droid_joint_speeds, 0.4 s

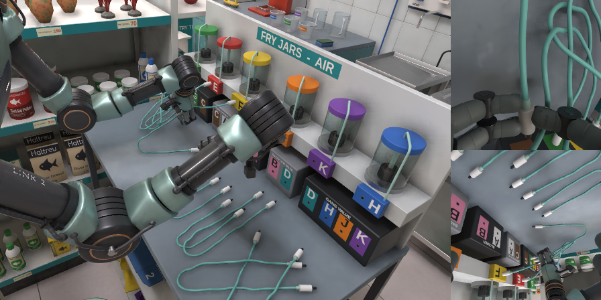R joints 32 -7 96 38 -113 -149, 556 -42 1070, 9 66 -75, -99 14 0, 126, tips 0 -75 146, 12 74 147, -12 74 147. L joints 22 4 90 -25 -107 -78, 532 374 922, 4 47 -88, -38 82 42, 6, tips 0 13 129, 12 -11 129, -12 -10 130. Torso joints 779. Base. Camera 295 -604 1516, 32 74 -59, 94 -34 7

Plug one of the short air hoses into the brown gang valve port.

[0.00, -0.01, 0.00, -0.01, 0.00, 0.00, 0.00, 0.000, 0.000, 0.000, 0.000, 0.000, 0.000, 0.000, 0.000, 0.000, 0.27, 0.03, -0.76, -0.30, 0.49, -0.36, 1.00, 0.000, 0.000, 0.000, 0.000, 0.000, 0.000, 0.000, 0.000, 0.000, 0.000, 0.000, 0.000, 0.000]
